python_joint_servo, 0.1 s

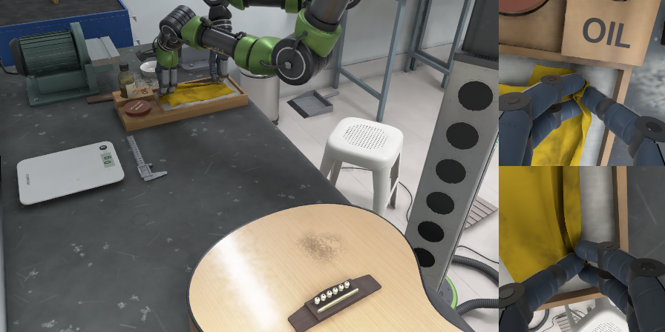R joints -26 32 58 29 -103 60, 577 61 46, 16 -2 -99, 83 -54 14, 0, tips 0 -7 145, 12 3 146, -12 3 146. L joints 0 15 81 18 -51 145, 663 205 46, 17 6 -98, 89 -44 13, 0, tips 0 7 146, 12 -7 147, -12 -6 146. Torso joints 732. Base. Camera -212 1029 650, 46 -66 -60, -82 -57 0
right.servo_j([-0.446, 0.557, 1.013, 0.511, -1.798, 1.048])
right.gripper.move(0.000)
right.move_thumb(0.000, -0.007, 0.145)
right.move_index(0.012, 0.003, 0.146)
right.move_middle(-0.012, 0.003, 0.146)
left.servo_j([0.002, 0.263, 1.406, 0.312, -0.882, 2.538])
left.gripper.move(0.000)
left.move_thumb(0.000, 0.007, 0.146)
left.move_index(0.012, -0.007, 0.147)
left.move_middle(-0.012, -0.006, 0.146)
torso.move(0.732)
base.move(0.000, 0.000, 0.000)

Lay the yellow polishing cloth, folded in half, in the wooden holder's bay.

right.servo_j([-0.462, 0.533, 1.084, 0.441, -1.793, 1.062])
right.gripper.move(0.024)
right.move_thumb(0.000, -0.027, 0.146)
right.move_index(0.012, 0.026, 0.146)
right.move_middle(-0.012, 0.026, 0.146)
left.servo_j([0.014, 0.234, 1.442, 0.382, -0.816, 2.495])
left.gripper.move(0.024)
left.move_thumb(0.000, 0.028, 0.146)
left.move_index(0.012, -0.027, 0.147)
left.move_middle(-0.012, -0.027, 0.147)
